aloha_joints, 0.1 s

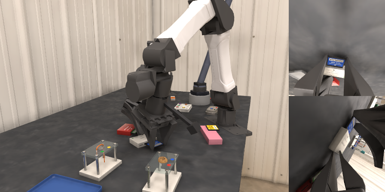R joints 62 62 57 3 101 66, 383 319 19, 56 64 -52, -9 67 74, 12. L joints -23 16 110 57 71 -95, 359 411 16, 8 -31 -95, 95 31 -2, 42. Camera 568 998 303, -27 -94 -23, -96 28 -2
[-0.398, 0.278, 1.913, 0.998, 1.242, -1.660, 0.56, 1.079, 1.076, 0.995, 0.057, 1.763, 1.159, 0.17]

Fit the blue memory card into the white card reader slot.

[-0.387, 0.277, 1.917, 0.986, 1.241, -1.642, 0.43, 1.079, 1.076, 0.995, 0.057, 1.763, 1.159, 0.16]
